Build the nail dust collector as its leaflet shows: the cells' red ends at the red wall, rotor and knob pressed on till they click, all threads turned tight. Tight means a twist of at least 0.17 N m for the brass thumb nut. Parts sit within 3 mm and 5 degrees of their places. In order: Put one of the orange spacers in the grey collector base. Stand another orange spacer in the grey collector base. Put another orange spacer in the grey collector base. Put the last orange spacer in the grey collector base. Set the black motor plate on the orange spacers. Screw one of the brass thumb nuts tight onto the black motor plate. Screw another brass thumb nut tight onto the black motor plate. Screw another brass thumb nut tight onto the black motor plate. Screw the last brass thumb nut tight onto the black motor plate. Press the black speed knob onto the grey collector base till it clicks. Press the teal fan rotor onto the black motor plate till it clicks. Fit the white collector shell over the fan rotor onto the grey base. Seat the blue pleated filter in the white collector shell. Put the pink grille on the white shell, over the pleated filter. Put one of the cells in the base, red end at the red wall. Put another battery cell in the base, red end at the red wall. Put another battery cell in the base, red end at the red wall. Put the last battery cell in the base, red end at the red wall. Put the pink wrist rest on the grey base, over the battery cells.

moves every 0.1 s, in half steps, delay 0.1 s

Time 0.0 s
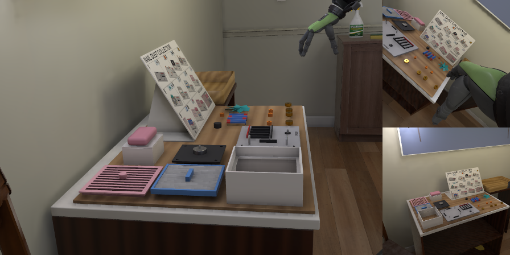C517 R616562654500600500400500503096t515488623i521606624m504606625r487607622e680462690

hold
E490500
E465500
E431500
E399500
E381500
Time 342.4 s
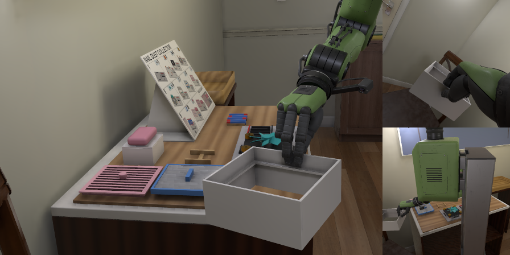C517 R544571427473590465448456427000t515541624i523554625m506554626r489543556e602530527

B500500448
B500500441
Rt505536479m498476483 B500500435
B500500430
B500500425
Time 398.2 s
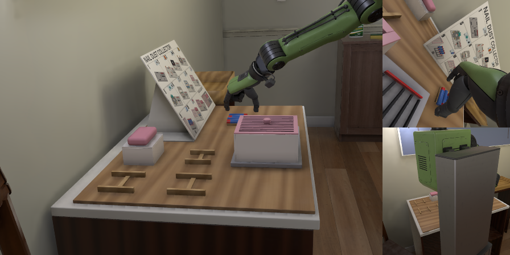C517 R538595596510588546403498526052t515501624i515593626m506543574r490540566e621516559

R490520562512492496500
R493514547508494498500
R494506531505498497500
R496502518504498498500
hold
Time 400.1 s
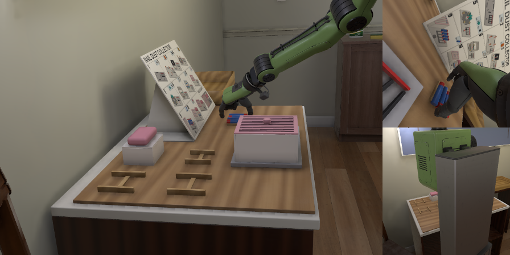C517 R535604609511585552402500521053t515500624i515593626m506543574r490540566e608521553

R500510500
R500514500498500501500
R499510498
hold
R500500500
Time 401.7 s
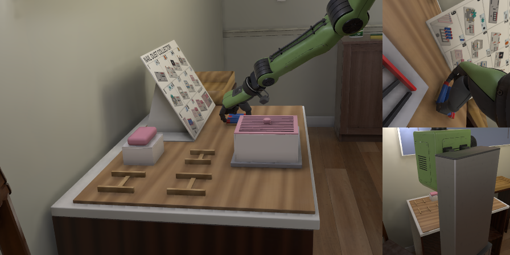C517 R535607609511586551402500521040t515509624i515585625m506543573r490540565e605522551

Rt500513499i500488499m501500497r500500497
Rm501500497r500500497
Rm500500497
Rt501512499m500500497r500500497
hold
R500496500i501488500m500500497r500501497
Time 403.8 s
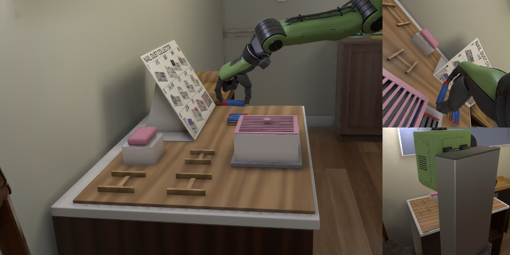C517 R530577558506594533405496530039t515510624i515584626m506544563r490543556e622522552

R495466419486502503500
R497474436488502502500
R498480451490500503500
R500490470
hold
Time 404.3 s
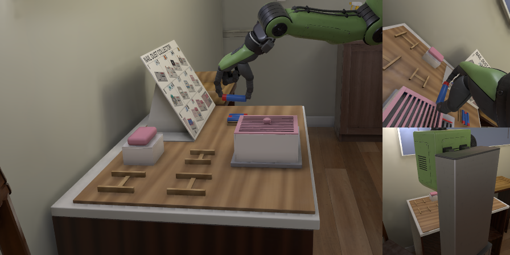C517 R529568539504598522405497532039t515510624i515584626m506544563r490543556e621529544

hold
hold
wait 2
B500500504
B500500511
B500500520
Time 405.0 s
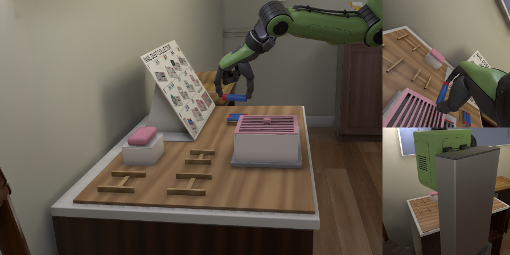C517 R528568537504598521405497531039t515510624i515584626m506544563r490543556e620529543

Rt499512499m500501500r500501500 B500500528
R498498496 B500500536
B500500544
B500500551
B500500557
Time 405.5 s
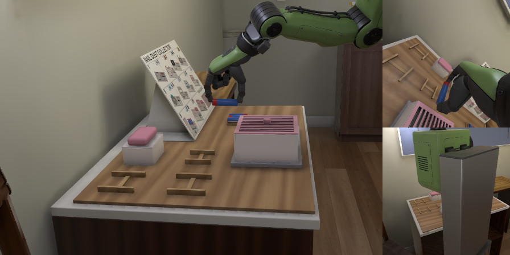C517 R521568526502598521403497522040t514510624i515584626m506545563r490543556e611529540

R499500498 B500500563
R499500498500500500500 B500500569
B500500574
B500500577
B500500580
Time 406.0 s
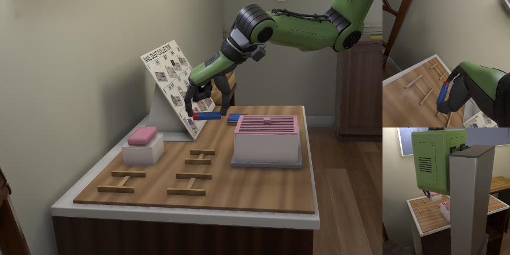C517 R508568493496598521400497497040t514510624i515584626m506545563r490544556e592529530

B500500583
B500500585
R500500498t501512499 B500500585
B500500585
B500500585
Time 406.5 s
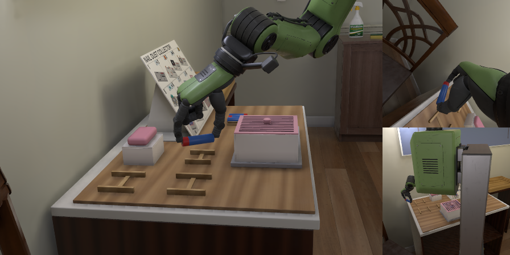C517 R503568451490598519406497467040t514510624i515584626m506545563r490544556e573529511

B500500584
B500500580
B500500577
B500500573
B500500568
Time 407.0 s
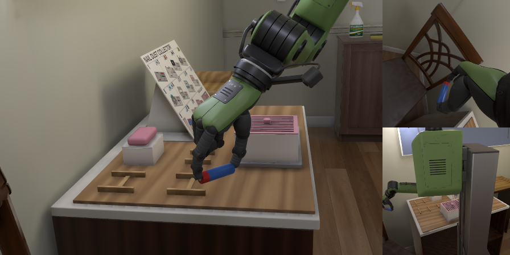C517 R511568410485598515420497440040t514510624i515584626m506545563r490544556e560529488

B500500562
B500500556
B500500549
R500498503 B500500542
B500500535
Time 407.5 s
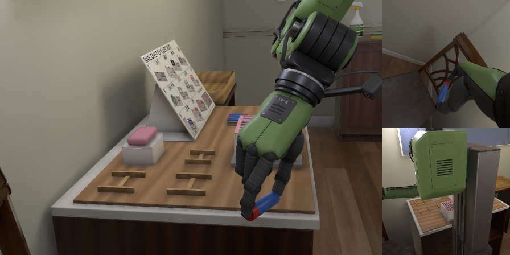C517 R525568382482598511435497424040t514510624i515584626m506545563r490544556e555529469

Rt502512499 B500500527
B500500519
R499500501 B500500510
B498500503
B490500500
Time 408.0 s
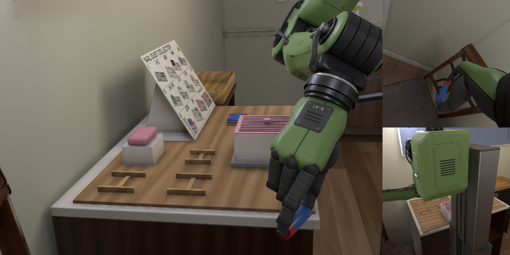C517 R532568372481598510442497419040t516510624i515584626m506545563r490544556e554529462

B478500499
B466500499
R503496508 B456500499
B447500500
B439500500
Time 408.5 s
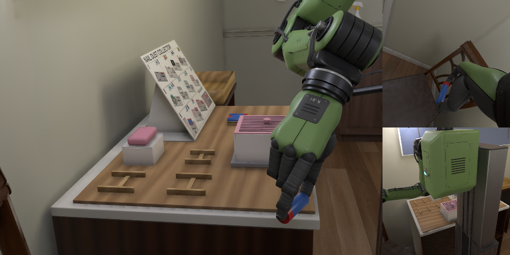C517 R535568385481598510442497419040t516511624i515584626m506545563r490544556e556529475

B435500499
B434500499
B434500499
B436500500
Rt499512499 B442500500
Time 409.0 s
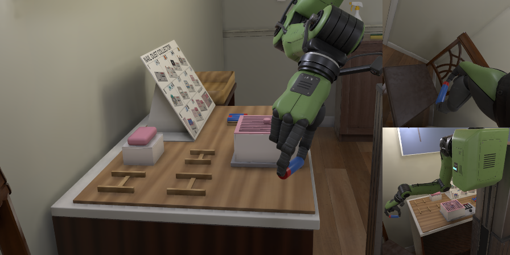C517 R541568419481598510442497419040t516510624i515584626m506545563r490544556e563529508

B449500500
B459500499
B470500499
B482500500
B493500500
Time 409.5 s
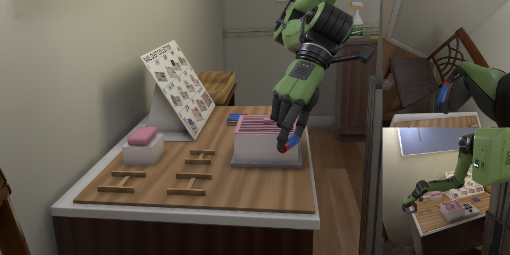C517 R546568444481598509442496419040t515511624i515585626m506545563r490544556e568529533

B499500495
B501500488
B500500479
B500500471
B500500463
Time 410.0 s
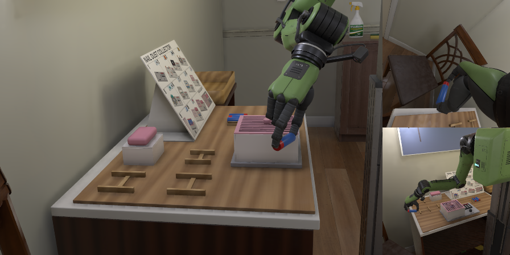C517 R543568448482598510439497421040t515511624i515585626m506545563r490544556e568529537

R500500503 B500500457
B500500450
B500500444
R499498502 B500500438
R499498502500502500500 B500500433
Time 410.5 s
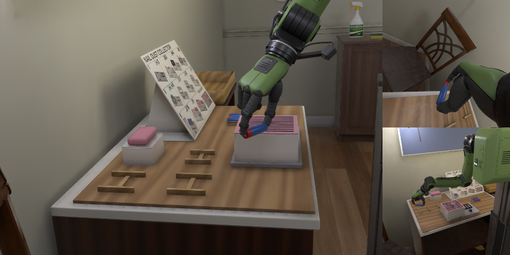C517 R531568468484598513427497432040t515511624i515585626m506545563r490544556e571529552

B500500428
R500500500 B500500424
Rt501511499 B500500420
B500500417
B500500416
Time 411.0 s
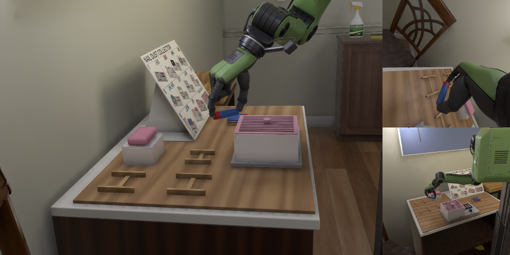C517 R519568504488598517411497455040t515511624i515584626m506545563r490544556e579529574

B500500414
B500500414
B500500414
B500500415
B500500416
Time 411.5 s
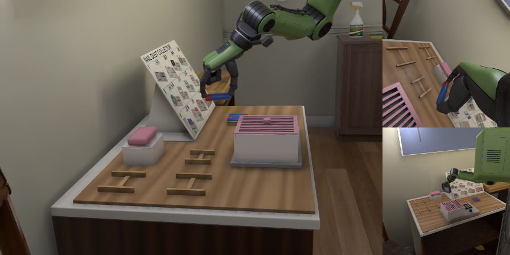C517 R518568548494598520401497484040t515510624i515584626m506545563r490544556e597529595

B500500419
B500500423
B500500426
B500500430
B500500436
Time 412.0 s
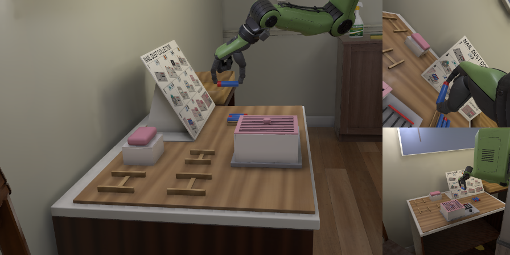C517 R529568587500598521401497514040t515510624i515584626m506545563r490544556e618529610

B500500442
B500500448
B500500454
B500500462
R499500498 B500500469
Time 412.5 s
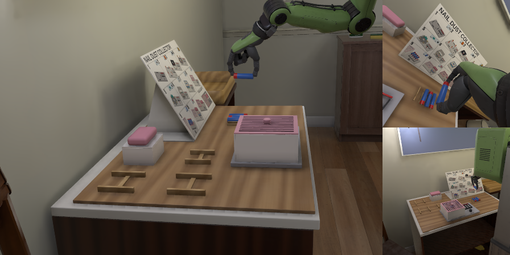C517 R544568612504598520406497534040t515510624i515584626m506545563r490544556e636529616

B500500477
B500500484
R498498497500498500500
hold
hold
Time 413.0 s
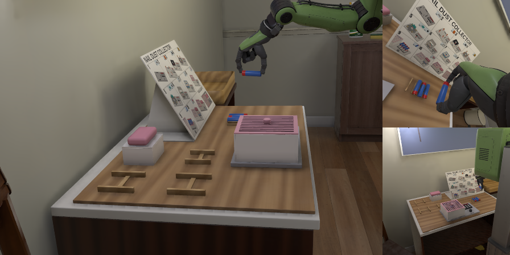C517 R551568620506598520409497541040t515510624i515584626m506545563r490544556e642529617

hold
hold
R500508486496498501500
R499518467491496501500
R498528451489492502500
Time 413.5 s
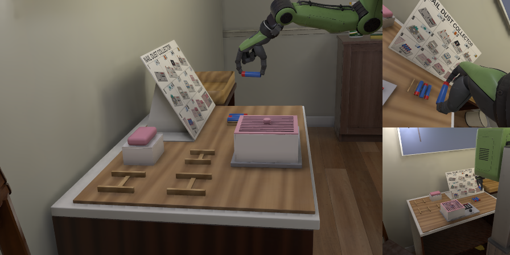C517 R550569618505598518408497539040t515510624i515584626m506545563r490544556e642530616

R498534439487490502500
R499540426483490504500
R499544419482490505500
R500546416483490504500
R498546415483490504500
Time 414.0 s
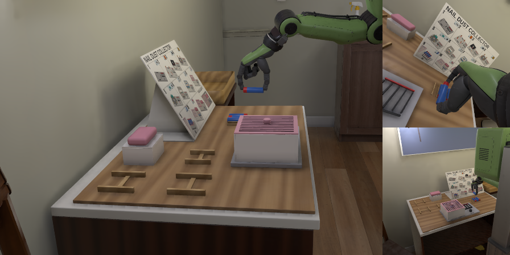C517 R549579600501600505405500531040t515510624i515584626m506545563r490544556e645536602

R498546415483490504500
R498544415483490504500
R499540419486492504500
R499536423488492503500
R502530434489494502500
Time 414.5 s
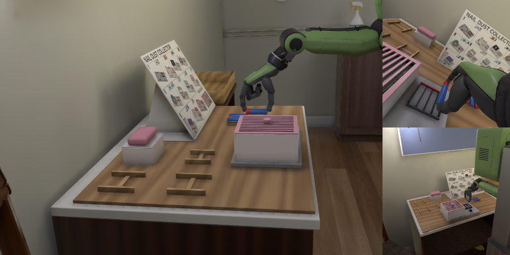C517 R549591578498600491403500523040t515510624i515584626m506545563r490544556e647541584

R501524447492496503500
R500518464494496502500
R501512476496498501500
R500504486
hold
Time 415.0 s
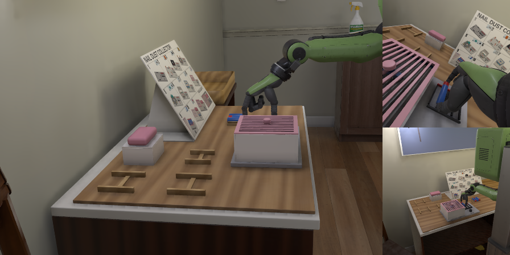C517 R549596567497599485402500520040t515510624i515584626m506545563r490544556e648542574

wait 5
R500502500
R499506498498500501500
R497508495
R498510494
R499510496
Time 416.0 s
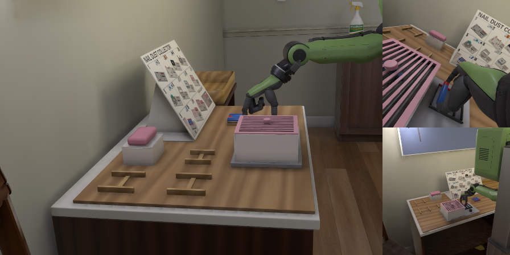C517 R549597566497599485402500520040t515510624i515584626m506545563r490544556e647542573

R499510498
R499510498498502501500
R499510498
R500508500
R500506500
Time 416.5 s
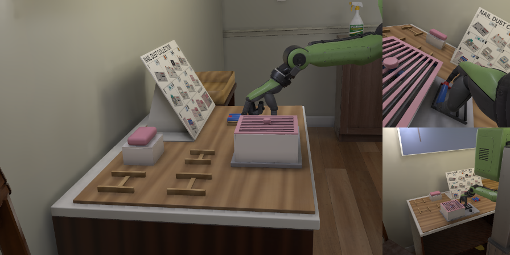C517 R549600565496599484402500521040t515510624i515584626m506545563r490544556e647542573

R500506500
R500508500
R500510500
hold
hold
